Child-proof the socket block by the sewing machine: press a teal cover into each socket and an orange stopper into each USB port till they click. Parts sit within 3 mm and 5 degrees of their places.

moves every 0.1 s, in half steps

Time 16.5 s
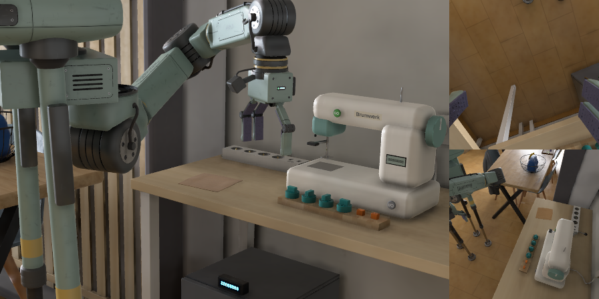C514 R523583587500600500457500590120e481545664

hold
B503502501
B509508502
B519515504
B528523506
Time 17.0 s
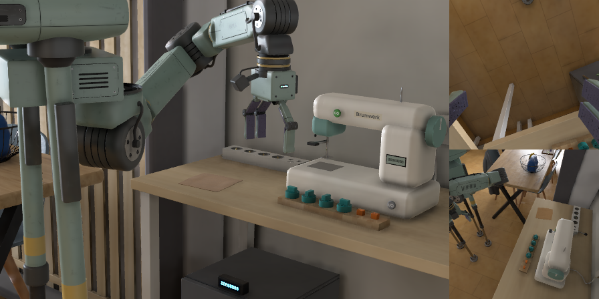C514 R525583594500600500456500590120e483545669

B537529508
B544535510
B548539511
B550541512
B551541512
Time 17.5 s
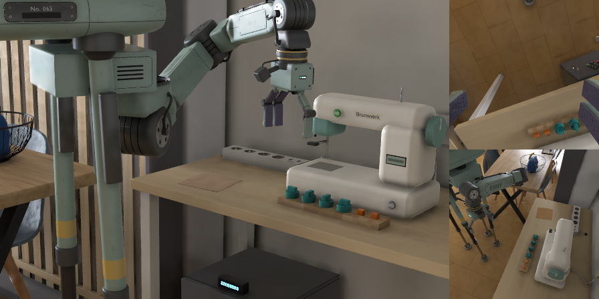C514 R537583627500600500453500588120e491545698

B549540511
B545536510
B540532509
B533526508
B524520506
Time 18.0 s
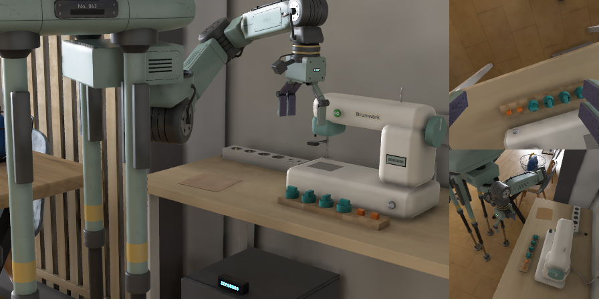C514 R547584657500600499450500587120e499545728

B516513504
hold
hold
hold
hold
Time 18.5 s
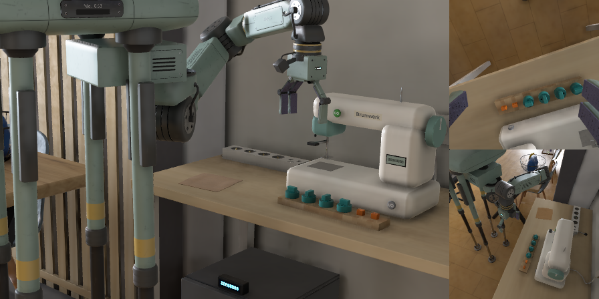C514 R548583660500600500450500586120e500545734

hold
hold
hold
R501510513500506500460
R500522528500514500460
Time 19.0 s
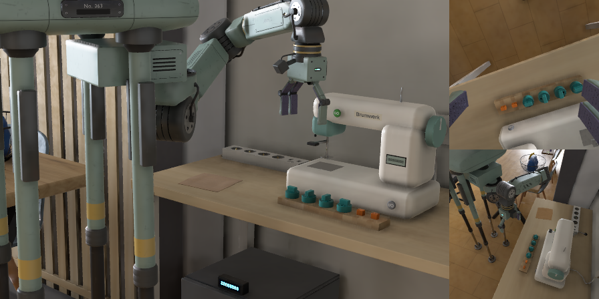C514 R548585662500600500452500588118e500546734

R499536548500524500460
R500546560502536499460e461544533
R501558579502552499460e436536534
R500566592500564500460e420534532
R500574603501576502460e413536530
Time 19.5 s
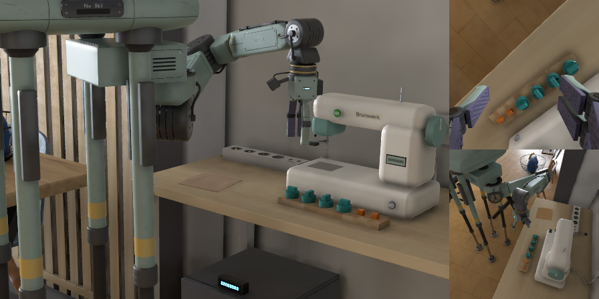C514 R548599682500600500494500600076e487557743

R501576605500582500460e416530520
R500574599502580499460e428544520
R499574591502574499468e446562517
R501572573502560499500
R501570558502548499500
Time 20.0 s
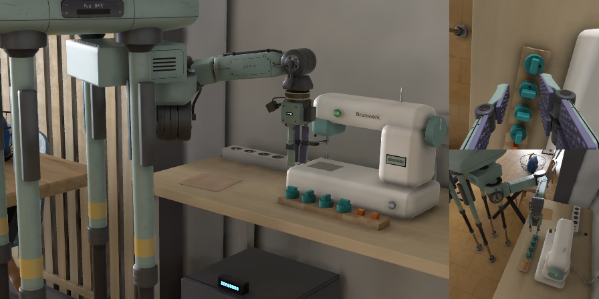C514 R548619705500600500555500583031e470572748

R499562537502534499500
R500554522502524499500
R501540508502512499500
R501528502
R500516500
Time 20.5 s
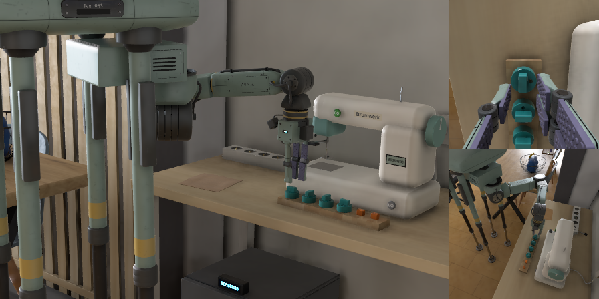C514 R548631709500600500567500574031e467581748

R500504500500500500500
hold
hold
R498510501e494496500
R496520500500502500494
